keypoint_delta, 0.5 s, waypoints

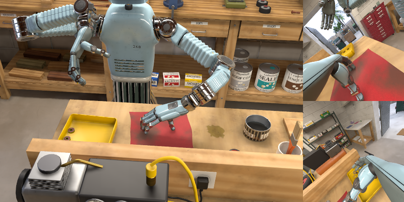R -201 644 1019, 78 46 -42, -61 42 -67, 108, tips 16 23 126, 25 155 127, 7 155 127, -11 156 122, -28 156 103. L 42 915 998, 0 100 0, 100 0 4, 95, tips 16 -34 129, 25 -145 128, 6 -145 127, -11 -144 122, -28 -146 106. Camera 935, 1 62 79, 100 -1 0

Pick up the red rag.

R500500500 L500506500481501499519501500t500489499i499510502m500506501r500504500l500504500
